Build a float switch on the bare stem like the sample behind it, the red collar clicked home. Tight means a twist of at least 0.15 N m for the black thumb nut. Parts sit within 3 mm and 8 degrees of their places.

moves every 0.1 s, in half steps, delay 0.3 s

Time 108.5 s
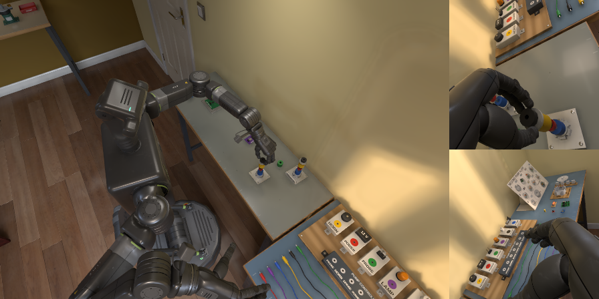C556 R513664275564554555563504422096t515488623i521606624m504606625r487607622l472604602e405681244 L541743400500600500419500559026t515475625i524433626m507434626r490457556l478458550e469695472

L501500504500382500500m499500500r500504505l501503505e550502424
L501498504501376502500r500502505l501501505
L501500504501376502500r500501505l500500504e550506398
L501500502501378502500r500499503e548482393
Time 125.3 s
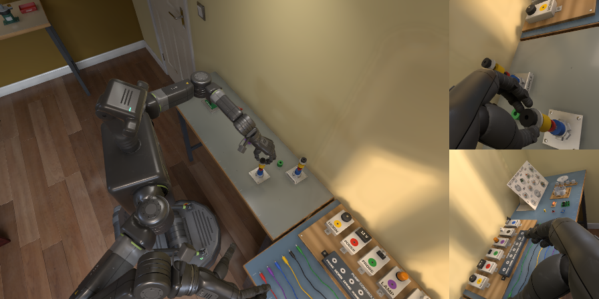C556 R513665275564554555563504422096t515488623i521606624m504606625r487607622l472604602e405682244 L541744400499600500402499521026t516474625i524433625m506432625r490458557l478458552e470695471

L501500504501378502500r500500502l500500502
L501500502501378502500r500500502e547478395
L499500503501378502500r500500502e544456392
L500498504503376501500r500500502l501500501e534454394
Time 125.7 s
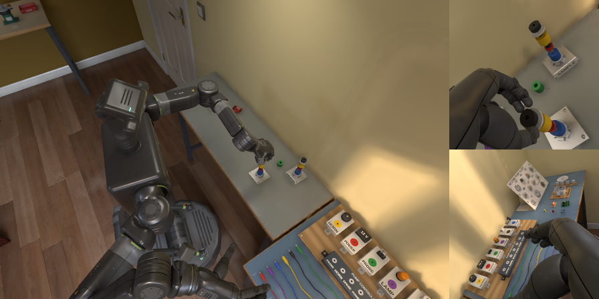C556 R513665275564554555563504422096t515488623i521606624m504606625r487607622l472604602e405682244 L541744400500600499417500445028t516474625i524432625m506432625r490460562l478460556e478696458

L500498504501378502500r500500502e522466399
L499498503501378502500e516464395
L499498503501392502500l500501501e509466404
L501498502500436500500
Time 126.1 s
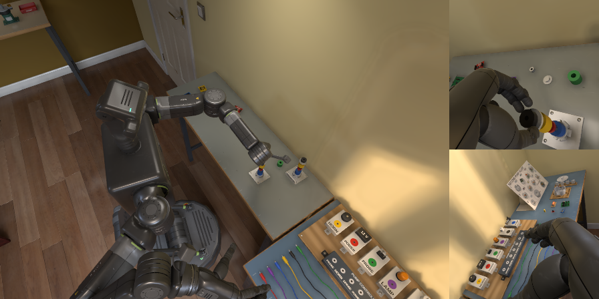C556 R513665275564554555563504422096t515488623i521606624m504606625r487607622l472604602e405682244 L541744400500600500484500401028t515474625i524432625m506432625r490460565l478460558e487691438

hold
L500500504498496501500
Lt500496500i500503500m500504500
Lt500495500i500509500m500509500
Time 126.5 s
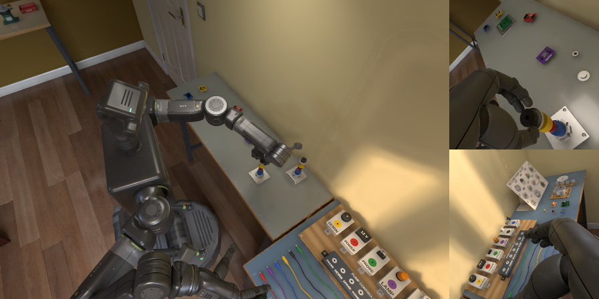C556 R513665275564554555563504422096t515488623i521606624m504606625r487607622l472604602e405682244 L541744400500600500543500410028t515474625i524432625m506432625r490460566l478461559e489685421

Lt500495500i500509500m500505500
Lt499500500i500505500m500501500
Lt500496499i499500500m500502499
Lt501484495i499505498m500508497r500500498l501500499
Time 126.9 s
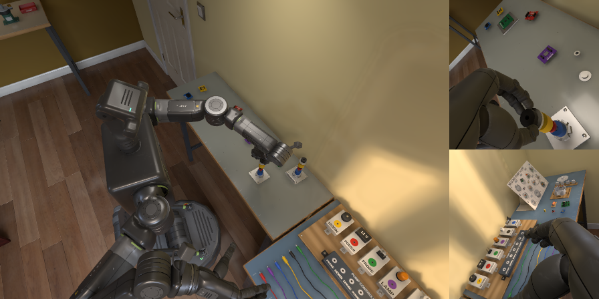C556 R513665275564554555563504422096t515488623i521606624m504606625r487607622l472604602e405682244 L541744400500600499544499410020t515472625i524437625m506436626r490460566l478461559e489685421

Lt503473491i498511496m499513495r500500497l501500497
Lt503470488i498514494m499515493r500500497
L499500503500514500500r500500497l501500497
L499500503500556500500i498514495m499515493r500500497
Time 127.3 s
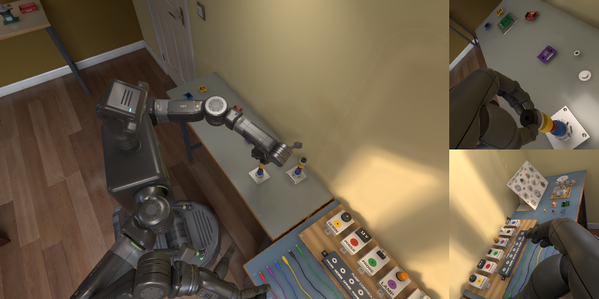C556 R513665275564554555563504422096t515488623i521606624m504606625r487607622l472604602e405682244 L541744400500600499544499410018t515470624i524438625m507437625r490460565l479461559e489685421

L501500504500598500500r500500497l500499498e493484574
L501500504500618500500i497514495r500500497l500500498e490492588
L501500502499620498500
L501500502499620498500r500499497l500499498
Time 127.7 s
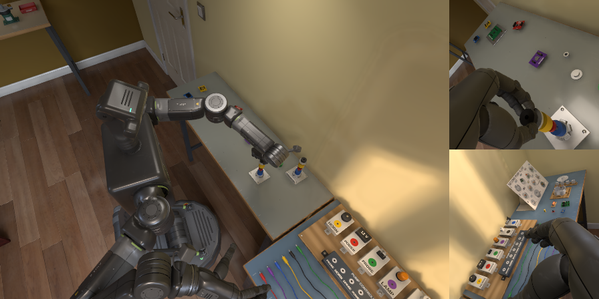C556 R513665275564554555563504422096t515488623i521606624m504606625r487607622l472604602e405682244 L541744400500600500530500405016t516469624i524439625m506438625r490460562l479461555e489684424

L501498502498622501500e466494604
L501500502498624501500
L501500502500624500500t500473489i497516494m501514494r499499499l500499499
L501500502499622498500e453494587
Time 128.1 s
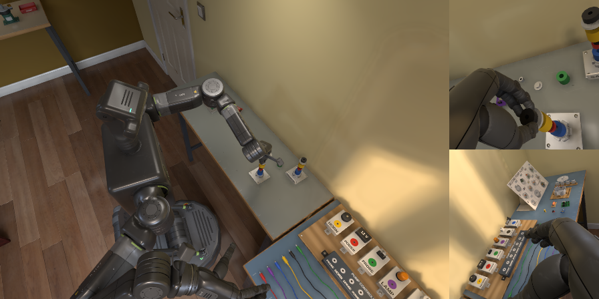C556 R513665275564554555563504422096t515488623i521606624m504606625r487607622l472604602e405682244 L541744400500600500443500418015t517469624i524438625m505438625r490459558l479460553e486682443

L500498500500614500500t496472489m501512495r500499499l500499499
L500498500497594499500
L500498500498574501500
L501500502498564501500t492472489r500499499e482502524
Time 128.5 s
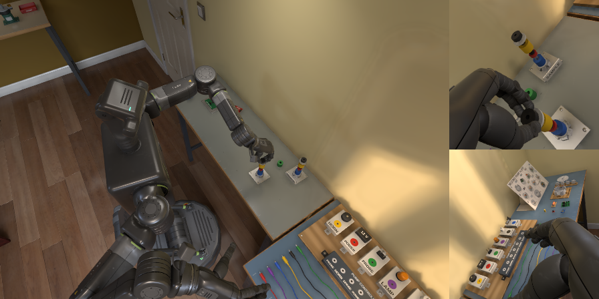C556 R513665275564554555563504422096t515488623i521606624m504606625r487607622l472604602e405682244 L541744400500600500401500488015t522469624i523438625m506440624r490458557l478459551e477681462

Re494496502 L501500502498562501500
L501500502498564501500t490472488
L501500502498562501500
L501500502499562498500t488472488
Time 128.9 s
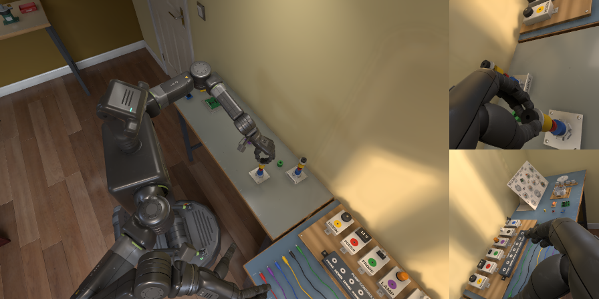C556 R513665275564554555563504422096t515488623i521606624m504606625r487607622l472604602e405682244 L541744400500600500407500538014t523469624i523438625m506440625r490458556l478458551e471682470

L499498503499556498500
L499498503500538500500t486472488i498515494
L501500504500516500500
Lt484473488i498513495
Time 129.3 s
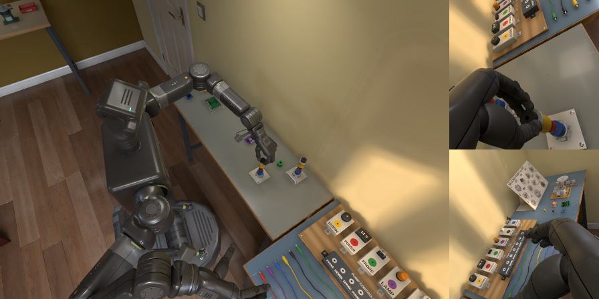C556 R513665275564554555563504422096t515488623i521606624m504606625r487607622l472604602e404681244 L541744400500600500430500572013t523468624i523440625m506440625r490457556l478458551e470684472

hold
hold
hold
Lt492482494i499508498m500508497
Lt497496499i500502499m500502499
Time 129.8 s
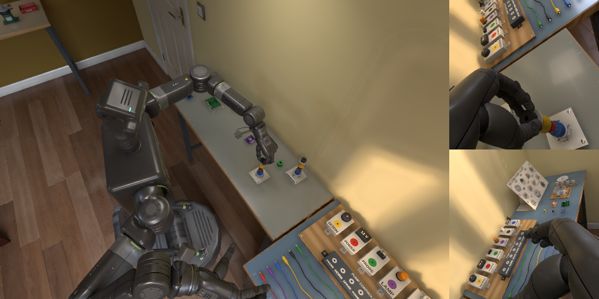C556 R513665275564554555563504422096t515488623i521606624m504606625r487607622l472604602e404681244 L541744400500600500438500578013t523468624i524440625m505439625r490457556l478458551e470687471

Lt500501500i500499500m500499500
Lt499502500i499499500m500498500
Lt498502500i499499500m500498500
Lt498502500i500498500m500498500
Lt496505500i500495500m501495500r500501502l500501501
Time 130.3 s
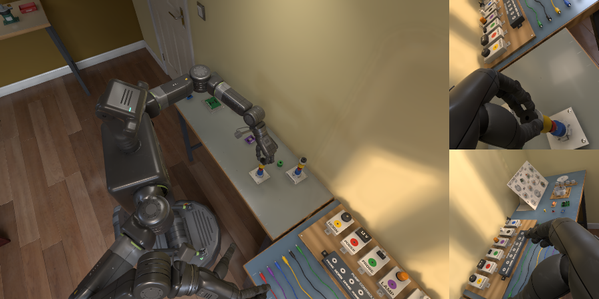C556 R513665275564554555563504422096t515488623i521606624m504606625r487607622l472604602e404681244 L541744400500600500438500579015t525469624i525439625m505439625r490457556l478458551e470687471

Lt492505500m501495500r500502506l501503503
Lt493503500i500497500m501497500r500501504l501502505
Lt495500500i500498500r500501503
Lr500501505l500500502
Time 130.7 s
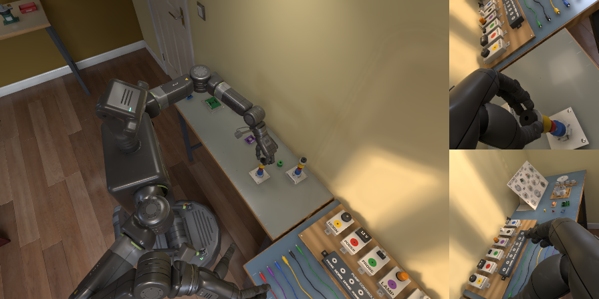C556 R513665275564554555563504422096t515488623i521606624m504606625r487607622l472604602e404681244 L541744400500600500439500579021t523472624i524436625m505435625r490458556l478459551e470687471

Ll500500502
Lr499499503
Lr500500502l500500502
Lr500500501
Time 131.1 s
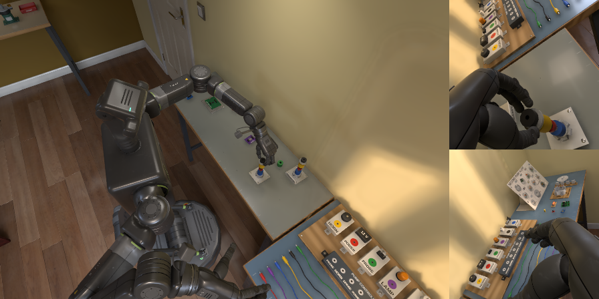C556 R513665275564554555563504422096t515488623i521606624m504606625r487607622l472604602e404681244 L541744400500600500439500579027t516474624i524433625m506432625r490460562l479461556e470687471

L499498503t499502500i500498500m500498500l500500502
L494480507499500503500t499507500i500493500m500494500
L485454512495500504500m500494500
L473442519490500513500t500504500e479476523
L461450526483500522500
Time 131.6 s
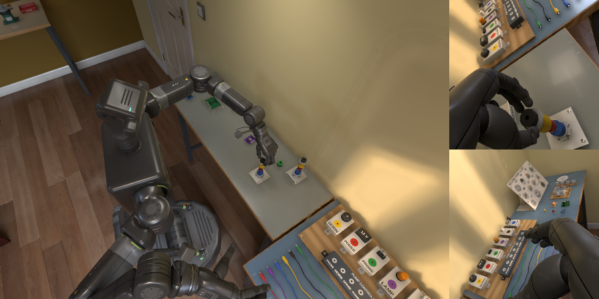C556 R513665275564554555563504422096t515488623i521606624m504606625r487607622l472604602e404681244 L541744400500600500439500579028t515475624i524432625m506431625r490460566l478461559e470687471

L455464533478500530500
L452474536475500534500
L450480537475500534500
L448486538476500533500
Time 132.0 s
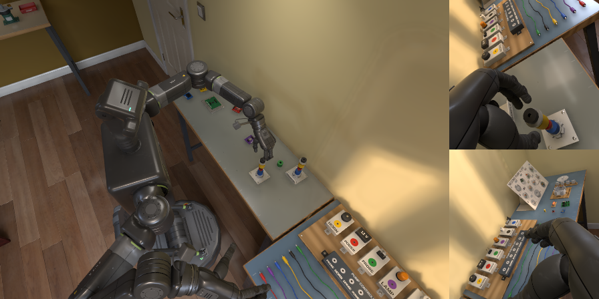C556 R513665275564554555563504422096t515488623i521606624m504606625r487607622l472604602e404681244 L536735403492599494439500579040t515480624i524425625m506426625r490460566l478461559e467684475

L446490537476502533500
L446490537476502533500
L447492536476500531500
L451494534477500528500e466516524
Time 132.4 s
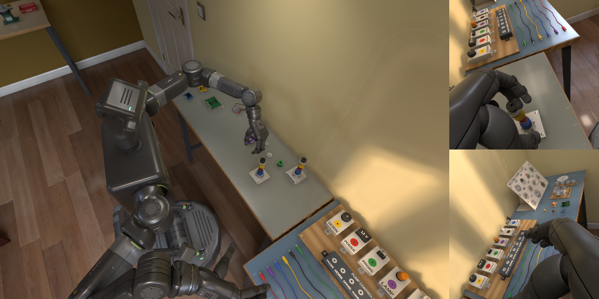C556 R513665275564554555563504422096t515488623i521606624m504606625r487607622l472604602e404681244 L525730409471593477438500579040t515481624i524425625m506426625r490460566l478461559e460688481

L463496525485500521500
L484498513
hold
hold
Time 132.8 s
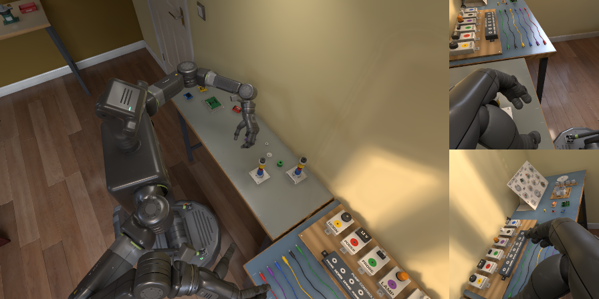C556 R513665275564554555563504422096t515488623i521606624m504606625r487607622l472604602e404681244 L513728415453580463439501579040t515481624i524425625m506426625r490460566l478461559e453693486

hold
hold
hold
hold
